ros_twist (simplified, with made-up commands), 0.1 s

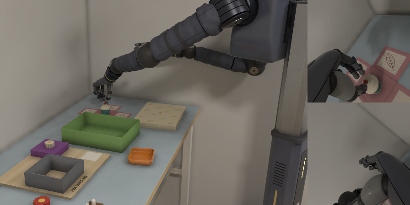R 603 45 322, 10 99 6, 99 -10 -3, 96, tips 15 -12 123, 21 106 124, 4 106 125, -13 107 122, -28 104 102. L 724 195 74, 5 0 -100, -100 1 -5, 17, tips 15 -31 125, 24 -63 126, 6 -63 126, -10 -40 66, -22 -39 59. Base. Camera -562 1278 659, 63 -70 -34, -74 -67 2

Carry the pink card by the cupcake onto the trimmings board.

right_twist: {linear: {x: 0.000, y: 0.000, z: 0.000}, angular: {x: 0.00, y: 0.00, z: 0.00}}
right_gripper: {position: 0.096}
right_thumb: {thumb_x: 0.000, thumb_y: 0.000, thumb_z: 0.000}
right_index: {index_x: 0.000, index_y: 0.000, index_z: 0.000}
right_middle: {middle_x: 0.000, middle_y: 0.000, middle_z: 0.000}
right_ring: {ring_x: 0.000, ring_y: 0.000, ring_z: 0.000}
right_little: {little_x: 0.000, little_y: 0.000, little_z: 0.000}
left_twist: {linear: {x: -0.006, y: -0.009, z: 0.001}, angular: {x: 0.23, y: -0.09, z: -0.35}}
left_gripper: {position: 0.053}
left_thumb: {thumb_x: 0.000, thumb_y: 0.051, thumb_z: 0.000}
left_index: {index_x: 0.000, index_y: -0.051, index_z: 0.000}
left_middle: {middle_x: 0.000, middle_y: -0.050, middle_z: 0.000}
left_ring: {ring_x: 0.000, ring_y: 0.000, ring_z: 0.000}
left_little: {little_x: 0.000, little_y: 0.000, little_z: 0.000}
cmd_vel: {linear: {x: 0.000, y: 0.000}, angular: {z: 0.00}}
